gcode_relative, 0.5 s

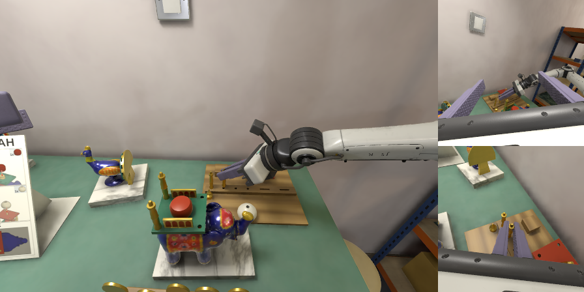R 555 -139 79, 55 50 -67, 67 -74 0, 11. L 379 143 380, 51 -86 -7, -78 -49 38, 128. Base. Camera 156 -22 463, 80 -21 -56, -25 -97 0

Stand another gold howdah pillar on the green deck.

T1 G91 G1 X-39.1 Y23.7 Z75.6 A0.0 B0.0 C6.4 S0.0
